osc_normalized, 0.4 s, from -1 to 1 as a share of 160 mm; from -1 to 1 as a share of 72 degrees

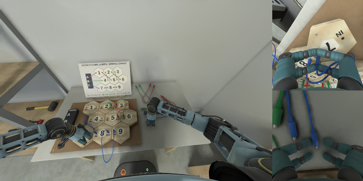R 421 -137 -7, 1 2 -100, -99 12 -1, 24, tips 18 -21 109, 19 20 109, -19 20 109, -19 -20 109. L 326 286 57, 12 -19 -97, 70 71 -5, 0, tips 19 4 110, 19 -7 110, -19 -10 103, -19 8 102. Base. Head -5 48. Camera 125 -8 674, 67 -6 -74, -9 -100 0

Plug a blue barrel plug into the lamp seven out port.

[0.002, 0.002, -0.001, 0.000, 0.000, 0.000, 0.50, 0.000, 0.000, 0.000, 0.000, 0.006, 0.004, 0.000, 0.000, 0.000, 0.000, 0.000, 0.000, 0.006, 0.002, 0.035, 0.000, 0.000, 0.000, 1.00, 0.000, 0.000, 0.000, 0.000, 0.000, 0.000, 0.000, 0.000, 0.000, 0.000, 0.000, 0.000, 0.000, 0.000, 0.000, 0.000, 0.000]
